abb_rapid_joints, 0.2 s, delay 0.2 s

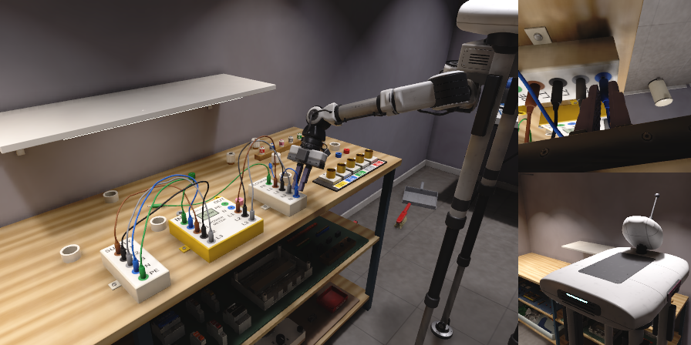R joints -107 105 109 103 111 72 78, 475 547 76, -9 51 -85, -99 -17 1, 12. Torso joints 677. Base. Camera -161 1338 611, 64 -63 -43, -70 -71 0
MoveAbsJ [-107.1,105.4,109.2,102.6,111.3,72.2,78.4], vmax, fine, tool0;
g_MoveTo 11.5;
Set_torso [677.4];
Set_base [0.0,0.0,0.0];

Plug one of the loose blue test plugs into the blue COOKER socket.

MoveAbsJ [-106.6,104.1,110.4,102.0,112.2,71.4,78.1], vmax, fine, tool0;
g_MoveTo 0.1;
Set_base [0.0,0.1,0.0];
